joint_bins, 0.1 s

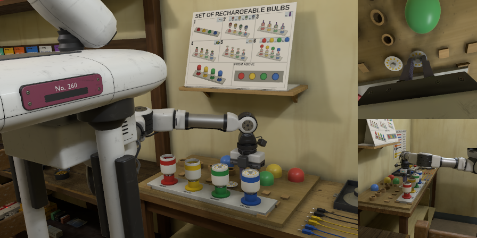R joints -36 97 95 96 84 85 -59, 763 -109 841, 0 0 -100, 0 -100 0, 22. Torso joints 574. Base. Camera -325 -634 1378, 78 58 -23, 58 -81 -6

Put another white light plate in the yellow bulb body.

128 128 128 128 128 128 128 22 128 128 128 128
